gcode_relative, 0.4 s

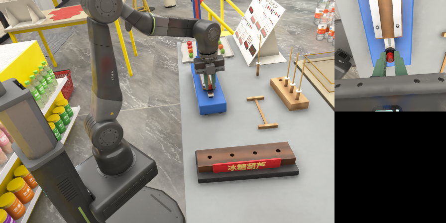R 478 -173 106, 0 0 -100, 72 -69 0, 15. Base. Camera -206 -726 664, 50 63 -60, 70 -70 -15

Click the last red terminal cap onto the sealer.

G91 G1 X-0.2 Y0.2 Z2.0 A0.0 B0.0 C0.0 S37.8
